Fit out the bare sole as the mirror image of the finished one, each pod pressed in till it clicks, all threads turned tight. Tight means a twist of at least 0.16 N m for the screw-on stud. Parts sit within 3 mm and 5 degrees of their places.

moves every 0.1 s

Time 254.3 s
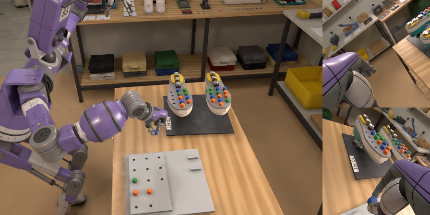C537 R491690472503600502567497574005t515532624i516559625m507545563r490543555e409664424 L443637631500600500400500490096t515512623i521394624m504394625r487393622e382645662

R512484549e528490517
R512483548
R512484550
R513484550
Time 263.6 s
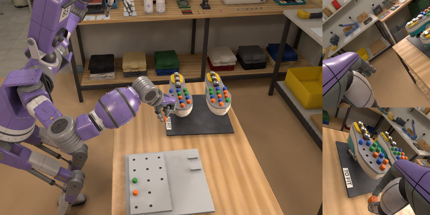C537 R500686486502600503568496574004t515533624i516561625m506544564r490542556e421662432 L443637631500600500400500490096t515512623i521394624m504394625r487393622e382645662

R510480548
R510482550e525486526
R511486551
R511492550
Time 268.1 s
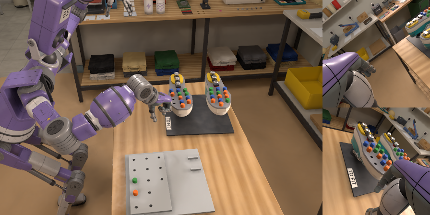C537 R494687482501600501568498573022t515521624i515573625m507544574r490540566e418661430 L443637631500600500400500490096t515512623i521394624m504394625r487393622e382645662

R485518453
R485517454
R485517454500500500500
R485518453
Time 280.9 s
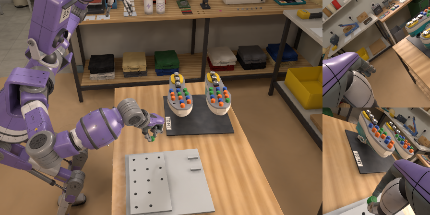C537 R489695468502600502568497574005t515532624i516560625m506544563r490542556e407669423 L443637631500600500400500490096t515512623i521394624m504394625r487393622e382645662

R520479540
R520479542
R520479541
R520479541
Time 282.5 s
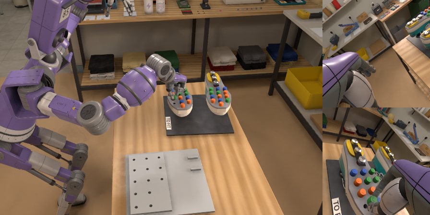C537 R510680512502600502568497574005t515532624i516560625m506544563r490542556e439662452 L443637632500600500400500490096t515512623i521394624m504394625r487393622e382645662

R499509499
R499513499
R500511499
R500508500
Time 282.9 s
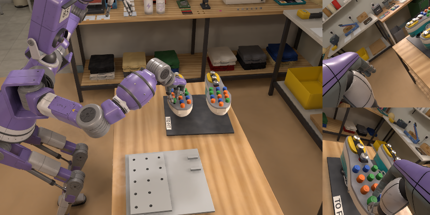C537 R510685511502600502568497574005t515532624i516560625m506544563r490542556e439665451 L443637631500600500400500490096t515512623i521394624m504394625r487393622e382645662

R500506500
R500505500
hold
hold
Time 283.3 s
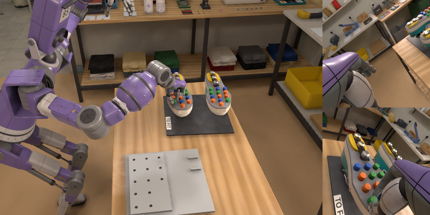C537 R510686511502600502568497574005t515533624i516560625m506544563r490542556e438666451 L443637632500600500400500490096t515512623i521394624m504394625r487393622e382645662

R500502500t501517495i503483494m500501500r500501500
R500505500t503529488i506471487m500500501r500500501
R500509500t505539480i508462478m500500501r500500501
R500514500t505539479
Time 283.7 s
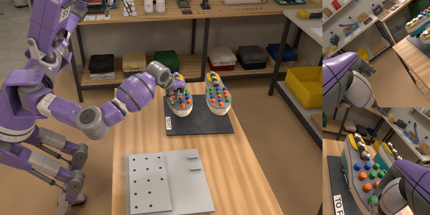C537 R510687511503600503568496574003t515534624i516560625m506544563r490542557e438666451 L443637631500600500400500490096t515512623i521394624m504394625r487393622e382645662

R500518500i508462477m500501500r500501499
R501521500m500501499
R501521500
hold
hold
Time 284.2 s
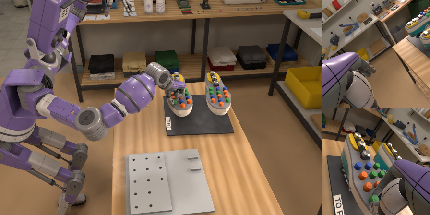C537 R510687511504600504568495573003t514535623i516560625m506545563r490543556e438667450 L442637631500600500400500490096t515512623i521394624m504394625r487393622e382645662

R501510500497500503500t503520493i504479492
R501500500496500504500t500500501i500499500
R501495501t500499500i499501500e504492506
R499489501499499502500t499499499e502490504
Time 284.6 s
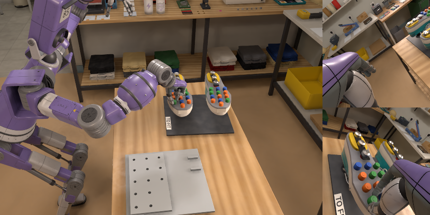C537 R510687511501600500568500574007t515531624i517561626m506545563r490543556e439665452 L443638632500600500400500490096t515512623i521394624m504394625r487393622e382645662

R497473502t500500499i499502500e502484505
R492461505t500496500i499504500m500500502r500499502
R479465513t500490501i499510500r500499505
R465472521t500485501i499514500m500499507r500499505
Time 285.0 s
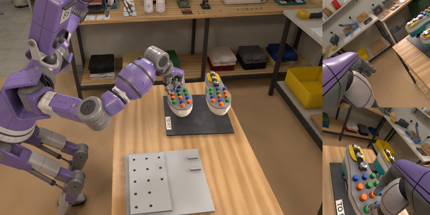C537 R505673514500600500567500574012t514528624i515566625m506545564r490542558e440658454 L443637632500600500400500490096t515512623i521394624m504394625r487393622e383645662

R458483525t501483501i500517500m500497506r500499505
R456490526t500482500i500518500m500499508r500499505
R460494523t500482500i500518500r500498504
R468496519t500482500i500517500r500499503
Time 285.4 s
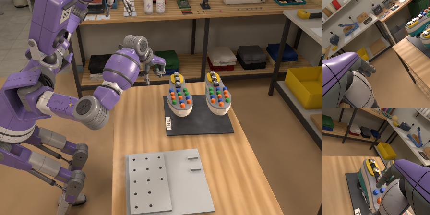C537 R487667525500600500568500574045t515506625i515589626m506543573r490541565e438656451 L443637632500600500400500490096t515512623i521394624m504394625r487393622e383645662

R482498511t500482499i500516498e499494500
R494499504t500488498i500510498m500500501
hold
hold
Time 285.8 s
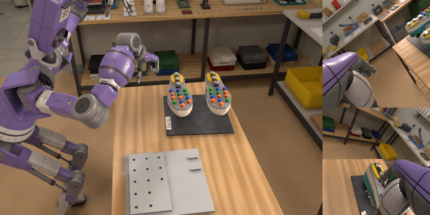C537 R482667528500600500567500574070t515489623i515604624m506544574r490540566e438654451 L443637631500600500400500490096t515512623i521394624m504394625r487393622e382645662

hold
hold
hold
hold
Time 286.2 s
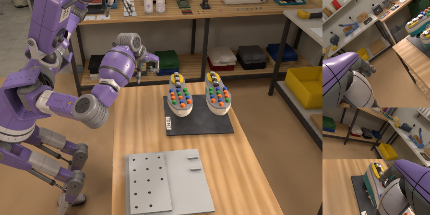C537 R482667528500600500567500574071t515488623i515605624m506544574r490540566e438654451 L443637632500600500400500490096t515512623i521394624m504394625r487393622e382645662

hold
hold
hold
hold
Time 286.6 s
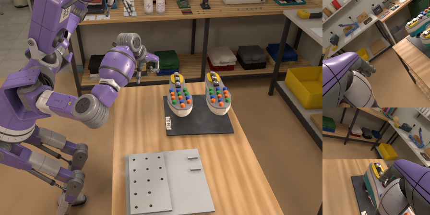C537 R482667528500600500567500574071t515488623i515605624m506544574r490540566e438654451 L443637631500600500400500490096t515512623i521394624m504394625r487393622e382645662

done
